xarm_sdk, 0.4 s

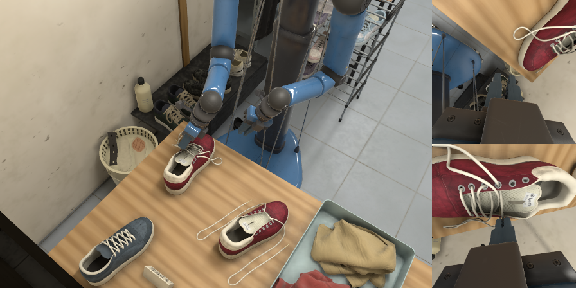R 539 -103 923, 37 -30 -88, 92 24 30, 2. L 359 48 921, 19 -43 -88, 47 -75 47, 13. Base. Camera 1162 424 2039, -50 -31 -81, -55 84 2
right.set_servo_cartesian([538.5, -103.0, 923.3, 161.0, 21.1, 97.3])
right.set_gripper_position(22)
left.set_servo_cartesian([358.9, 48.4, 921.3, 152.2, 3.5, 30.2])
left.set_gripper_position(114)
base.move(0.0, 0.0, 0.0)

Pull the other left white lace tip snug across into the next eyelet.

right.set_servo_cartesian([524.7, -167.6, 960.5, 155.6, 24.3, 88.8])
right.set_gripper_position(0)
left.set_servo_cartesian([358.8, 48.3, 921.3, 152.2, 3.5, 30.2])
base.move(0.0, 0.1, 0.0)
